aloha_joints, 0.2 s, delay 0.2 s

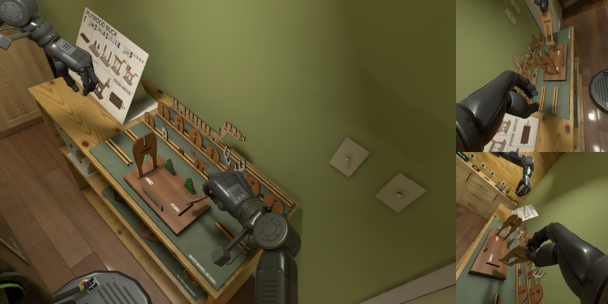R joints 75 69 -75 107 139 -46 -65, 428 -172 1123, 16 47 -87, 15 86 49, 1, tips 15 39 124, 23 55 125, 6 55 125, -10 42 56, -22 42 51. L joints 91 83 -74 115 111 -71 -22, 373 311 1154, 0 0 -100, -58 82 0, 14, tips 15 -32 124, 23 -61 126, 7 -62 126, -10 -40 66, -22 -39 60. Torso joints 378. Base. Camera 145 -382 1703, 54 36 -76, 68 -72 14
[1.595, 1.445, -1.293, 2.001, 1.943, -1.241, -0.392, 0.15, 0.015, -0.032, 0.124, 0.023, -0.061, 0.126, 0.007, -0.062, 0.126, -0.010, -0.040, 0.066, -0.022, -0.039, 0.060, 1.310, 1.208, -1.303, 1.868, 2.421, -0.805, -1.139, 0.01, 0.015, 0.039, 0.124, 0.023, 0.055, 0.125, 0.006, 0.055, 0.125, -0.010, 0.042, 0.056, -0.022, 0.042, 0.051, 0.378, 0.000, 0.000, 0.000]

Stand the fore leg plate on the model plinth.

[1.596, 1.445, -1.292, 2.000, 1.943, -1.243, -0.391, 0.15, 0.015, -0.031, 0.124, 0.023, -0.061, 0.126, 0.007, -0.062, 0.126, -0.010, -0.040, 0.065, -0.021, -0.039, 0.059, 1.227, 1.189, -1.321, 1.825, 2.554, -0.881, -1.426, 0.00, 0.016, 0.050, 0.121, 0.022, 0.049, 0.123, 0.005, 0.050, 0.123, -0.011, 0.043, 0.056, -0.021, 0.041, 0.051, 0.377, 0.000, 0.000, 0.000]
